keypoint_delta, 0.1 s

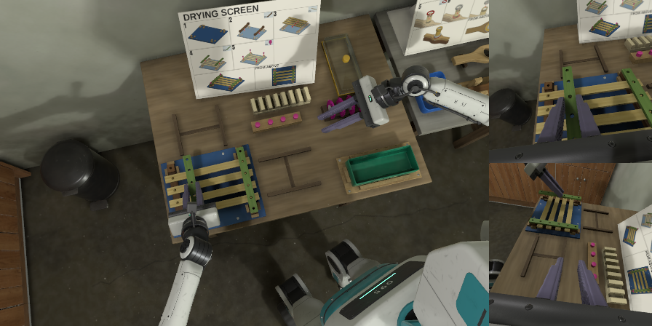R 228 946 362, -71 68 -16, -22 -1 97, 30. L -163 1028 186, -16 68 71, 97 0 23, 23. Base. Camera 1921, -1 97 25, 100 1 0

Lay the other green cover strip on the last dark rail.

R500500500 L462505491476501495521500505 B500500500
